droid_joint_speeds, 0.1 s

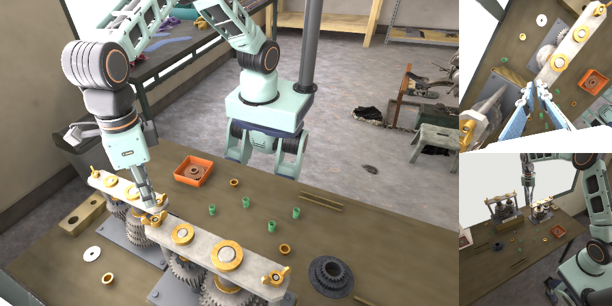R joints 13 39 27 69 -17 76 -127, 621 28 224, 0 0 -100, -64 -77 0, 9. Torso joints 405. Base. Camera 855 392 649, -64 -42 -64, -50 87 -7

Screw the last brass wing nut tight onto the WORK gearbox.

[0.19, -0.18, 0.17, 0.36, -0.02, -0.11, -0.61, 0.78, 0.000, 0.000, 0.000, 0.00]
